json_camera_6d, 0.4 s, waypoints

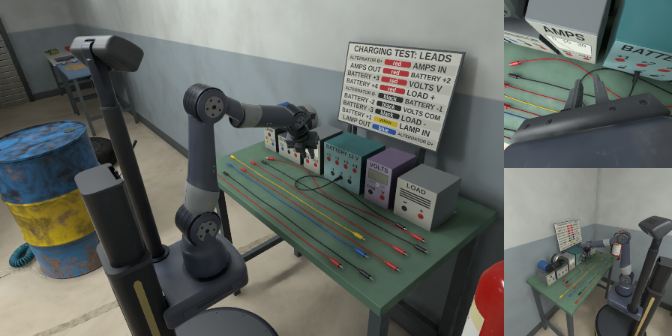R 216 -50 1297, 36 54 77, 88 7 -46, 22. Base. Camera 723, -10 -87 -48
{"arm": {"position": [0.216, -0.050, 1.297], "rotation": [0.299, -0.842, 0.450, 0.885, 0.068, -0.461], "gripper": 0.022}, "base": [0.000, 0.000, 0.000]}

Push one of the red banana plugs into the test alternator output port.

{"arm": {"position": [0.140, -0.088, 1.380], "rotation": [-0.104, -0.845, 0.525, 0.976, -0.189, -0.111], "gripper": 0.022}, "base": [0.000, 0.000, 0.000]}
